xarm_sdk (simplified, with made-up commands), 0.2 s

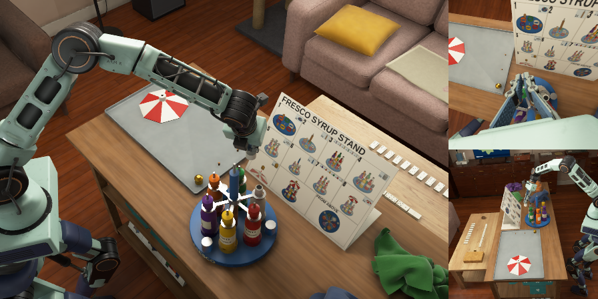R 649 41 263, 25 35 -90, 82 -57 0, 6. Base. Camera 376 -715 1184, 16 63 -76, 97 -26 -1
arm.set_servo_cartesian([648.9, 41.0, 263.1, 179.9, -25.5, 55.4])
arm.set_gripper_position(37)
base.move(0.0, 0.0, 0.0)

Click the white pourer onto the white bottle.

arm.set_servo_cartesian([648.8, -9.0, 266.4, 179.8, -25.3, 58.9])
arm.set_gripper_position(0)
